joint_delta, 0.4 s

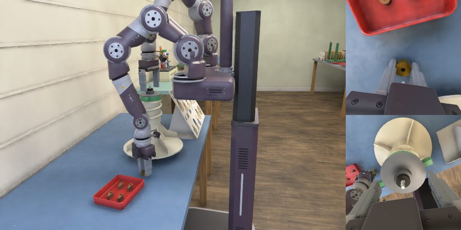R joints -47 9 25 116 0 30 61, 275 38 330, 1 0 -100, -23 -97 -1, 94. L joints 21 48 66 86 -1 -20 40, 233 255 19, -1 -1 -100, 86 -50 0, 29. Torso joints 776. Base. Camera -159 1135 548, 28 -92 -29, -96 -28 -4

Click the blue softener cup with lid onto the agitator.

R588458499536503506417500 L489352493635497518524471 B500500500
